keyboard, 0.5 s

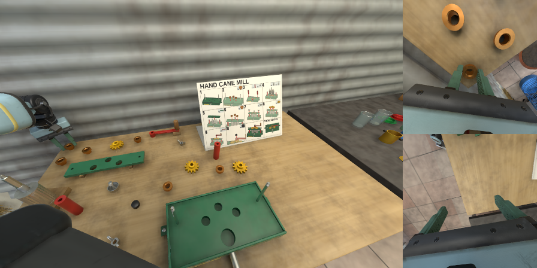R 440 166 159, 0 100 -1, -23 1 97, 110. L -617 448 433, 0 100 0, -67 0 -74, 32. Base. Head 17 41. Camera 474, 0 66 75, 100 0 0

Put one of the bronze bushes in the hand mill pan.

L> d66 r38 s19 x32
